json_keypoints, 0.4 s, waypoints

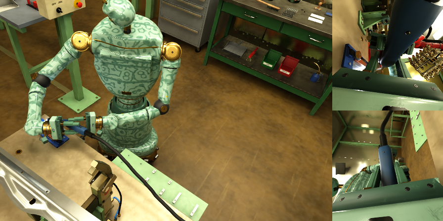R 503 -194 831, -10 99 3, 30 6 -95, 35. L 473 -236 817, 34 -94 11, -34 -1 94, 43. Base. Camera 1319 173 1824, -71 5 -70, -4 99 11
{"right": {"points": [514.9, -313.8, 827.3, 494.6, -196.0, 856.9, 511.1, -192.9, 804.2]}, "left": {"points": [432.8, -123.5, 803.9, 462.6, -236.1, 846.8, 483.8, -235.4, 787.3]}, "base": [0.0, 0.0, 0.000]}

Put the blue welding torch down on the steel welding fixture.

{"right": {"points": [517.2, -310.7, 825.7, 501.4, -192.4, 841.4, 507.8, -190.7, 822.1]}, "left": {"points": [435.5, -120.0, 805.3, 466.1, -232.9, 844.5, 485.3, -231.9, 790.7]}, "base": [-0.2, -0.4, 0.000]}
